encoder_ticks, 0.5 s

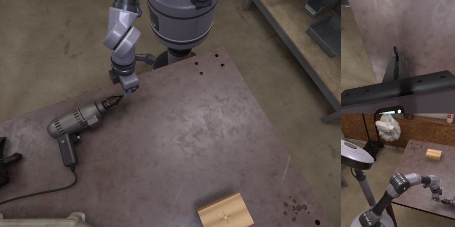R joints -52 42 91 -25 46 -139, 401 409 55, 20 2 -98, -14 99 0, 6. Torso joints 120. Camera 359 761 683, -12 -32 -94, -93 37 -1
1462,2530,3080,1766,2569,468,6,120

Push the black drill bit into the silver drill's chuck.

1463,2527,3086,1769,2558,466,35,120
